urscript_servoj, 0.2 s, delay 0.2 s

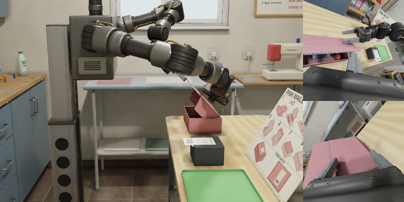R joints 80 36 -103 86 -20 28 -82, 583 -73 992, 2 87 -50, 80 -31 -51, 100. L joints 107 7 -112 136 -53 -55 15, 452 -33 1087, 59 -54 -59, -39 -84 38, 0. Torso joints 805. Base. Camera 229 -1747 1385, 4 97 -23, 100 -4 -1
servoj([1.3918, 0.6269, -1.7986, 1.5059, -0.3468, 0.4942, -1.4342]) # right
rq_move(24) # right
servoj([1.8731, 0.1182, -1.9634, 2.3692, -0.9287, -0.9542, 0.2593]) # left
rq_move(255) # left
set_torso([0.805])
set_base([0.000, 0.000, 0.0000])

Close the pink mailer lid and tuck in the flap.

servoj([1.3929, 0.6283, -1.7995, 1.5077, -0.3474, 0.4929, -1.4358]) # right
servoj([2.0247, 0.0458, -2.1680, 2.3495, -0.6314, -0.9387, 0.2070]) # left
rq_move(254) # left
set_base([0.000, 0.000, 0.0003])
